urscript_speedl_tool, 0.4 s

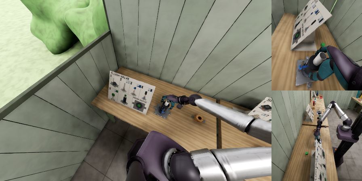R 255 707 318, -20 97 -14, -57 0 82, 69, tips 16 5 124, 24 88 126, 6 88 125, -10 42 58, -22 41 52. Base. Camera 837, 0 84 55, 100 0 0

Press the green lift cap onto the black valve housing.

speedl(in_tool([-0.010, 0.002, -0.037, 0.01, 0.00, -0.04]), a=5)
rq_move(82)
set_thumb([0.000, 0.009, 0.000])
set_index([0.000, -0.006, 0.000])
set_middle([0.000, -0.011, 0.000])
set_ring([0.000, -0.002, 0.014])
set_little([0.000, -0.002, 0.010])
set_base([0.000, 0.000, 0.000])
